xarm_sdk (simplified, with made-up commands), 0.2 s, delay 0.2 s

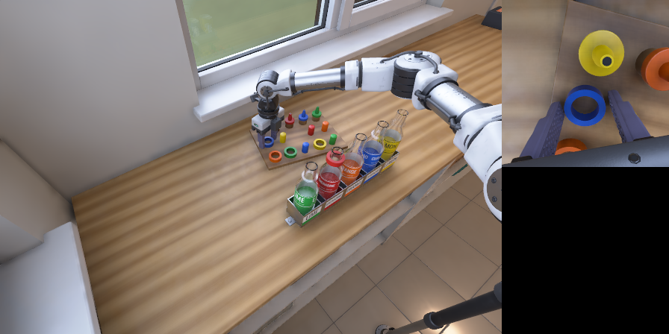R 820 85 27, 1 0 -100, 29 -96 0, 53. Base. Camera 248 426 661, 59 -28 -76, -47 -88 -4
arm.set_servo_cartesian([820.5, 84.6, 26.8, 179.9, -0.4, 17.0])
arm.set_gripper_position(407)
base.move(0.0, 0.0, 0.0)

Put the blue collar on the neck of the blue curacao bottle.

arm.set_servo_cartesian([820.4, 84.5, 25.5, 179.9, -0.3, 17.0])
arm.set_gripper_position(252)
base.move(0.0, 0.1, 0.0)
